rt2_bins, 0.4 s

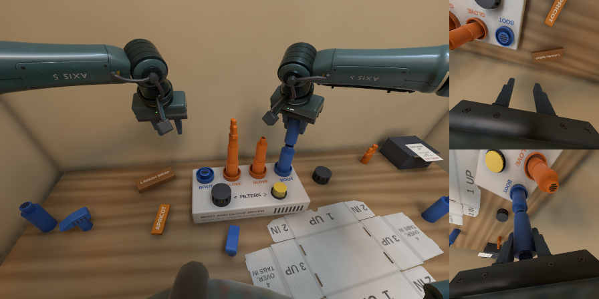R 533 -270 234, 30 -33 -90, 73 69 -1, 33. L 559 73 240, 37 -1 -93, 2 100 0, 39. Base. Head -8 41. Camera 113 -12 541, 75 -11 -66, -14 -99 0

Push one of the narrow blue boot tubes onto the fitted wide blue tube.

0 127 128 117 130 128 128 191 128 128 128 128 128 128 164 128 128 128 128 128
